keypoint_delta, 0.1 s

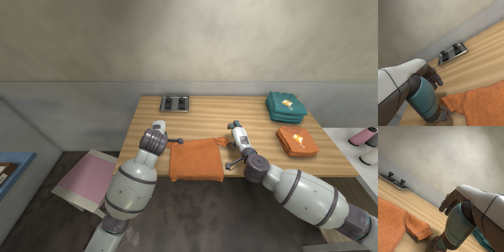R 228 621 493, -3 74 67, -3 -67 74, 69, tips 18 11 153, 30 100 154, 6 100 154. L -140 618 477, -5 97 23, 21 24 -95, 65, tips 22 -15 153, 30 -100 154, 6 -100 155. Base. Head 0 48. Camera 672, 0 74 67, 100 0 0

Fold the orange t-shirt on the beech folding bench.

R500503500502497504501502497t500501500i500501500m500500500 L500500500502502497500499506t500500500i500500500m500500500 B500500500
